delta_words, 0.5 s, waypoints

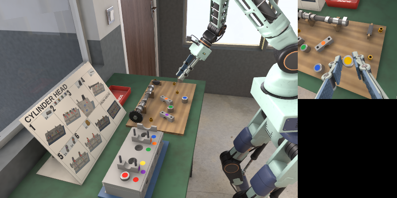R 136 579 1068, -60 79 -14, -24 -1 97, 28. Base. Camera 688, -3 56 83, 100 6 0

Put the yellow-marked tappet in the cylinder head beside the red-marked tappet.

R left 71 up 53 near 167 tipaway 2 ccw 20 tipright 3 close 9 B500500500
